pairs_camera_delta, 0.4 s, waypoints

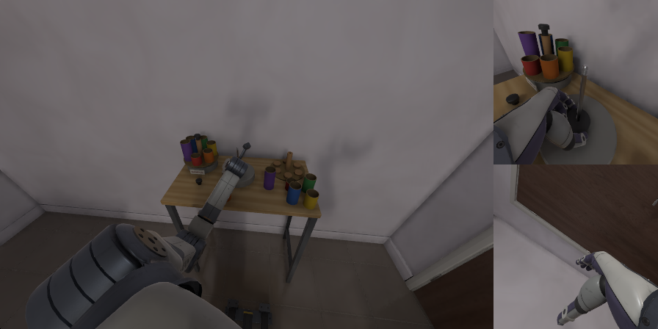R 502 67 204, 22 -67 71, 97 10 -21, 96, tips 15 -12 123, 21 106 124, 4 106 125, -13 107 122, -28 104 102. L -45 23 859, 37 32 87, 81 35 -47, 31, tips 15 -15 124, 15 -78 125, 6 -45 63, -10 -43 56, -22 -41 51. Head 41 37. Camera 588, 0 -80 -60

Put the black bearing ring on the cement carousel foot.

R: position x=+0 y=+0 z=+1 | L: position x=+0 y=+0 z=+1 rotation rx=-0.1 ry=-0.1 rz=+0.1 grip=+11 thumb thumb_x=+0 thumb_y=+8 thumb_z=+0 index index_x=+0 index_y=-8 index_z=+0 middle middle_x=+0 middle_y=+1 middle_z=+5 ring ring_x=+0 ring_y=+1 ring_z=+3 little little_x=+0 little_y=+1 little_z=+2
